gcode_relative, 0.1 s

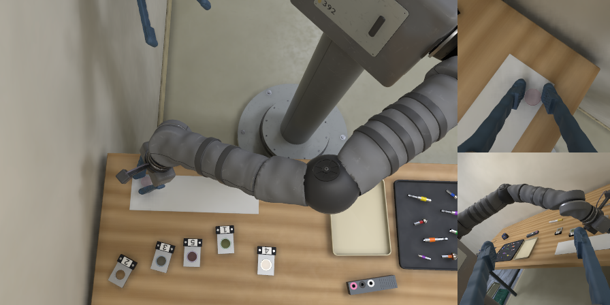R 361 -245 302, 28 96 -7, 87 -29 -39, 124. L 645 -112 24, 43 -15 -89, -33 -94 0, 27. Camera 599 152 1013, -17 -16 -97, -73 69 1

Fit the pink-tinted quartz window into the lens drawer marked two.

T2 G91 G1 X0.2 Y0.3 Z-1.7
